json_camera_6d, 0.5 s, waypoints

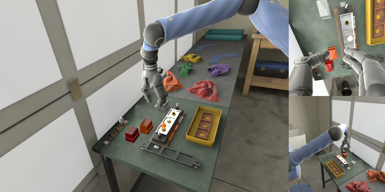R 49 28 925, 10 86 50, 73 28 -63, 43, tips 0 -33 177, 15 32 178, -15 32 178. Base. Camera 1465, -9 -86 -51
{"arm": {"position": [0.049, 0.028, 0.925], "rotation": [0.680, -0.429, 0.594, 0.726, 0.280, -0.629], "gripper": 0.043, "thumb": [0.000, -0.033, 0.177], "index": [0.015, 0.032, 0.178], "middle": [-0.015, 0.032, 0.178]}, "base": [0.000, 0.000, 0.000]}

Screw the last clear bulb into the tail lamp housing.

{"arm": {"position": [-0.088, 0.042, 0.954], "rotation": [0.184, -0.518, 0.835, 0.978, 0.015, -0.206], "gripper": 0.043, "thumb": [0.000, -0.033, 0.177], "index": [0.015, 0.032, 0.178], "middle": [-0.015, 0.032, 0.178]}, "base": [0.000, 0.000, 0.000]}
